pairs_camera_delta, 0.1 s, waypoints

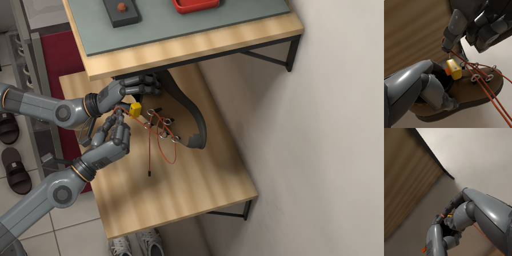R -177 -30 1523, 21 -89 41, 90 2 -43, 0, tips 12 39 122, 24 52 124, 6 45 64, -14 43 57. L -101 -74 1599, 97 7 24, -22 63 74, 58, tips 17 -9 124, 27 -81 125, 6 -86 125, -16 -88 121. Camera 1558, 5 -59 -81

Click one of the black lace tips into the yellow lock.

R: position x=+5 y=+0 z=+2 rotation rx=-1.2 ry=-0.4 rz=+1.2 thumb thumb_x=+7 thumb_y=+18 thumb_z=-6 index index_x=-2 index_y=-19 index_z=-9 middle middle_x=+0 middle_y=+0 middle_z=+0 ring ring_x=+0 ring_y=-1 ring_z=+0 | L: position x=+0 y=-1 z=-1 rotation rx=-0.7 ry=+0.1 rz=+0.0 grip=-14 thumb thumb_x=+6 thumb_y=-51 thumb_z=-16 index index_x=+0 index_y=+28 index_z=-6 middle middle_x=+0 middle_y=+15 middle_z=-2 ring ring_x=-6 ring_y=+7 ring_z=+0
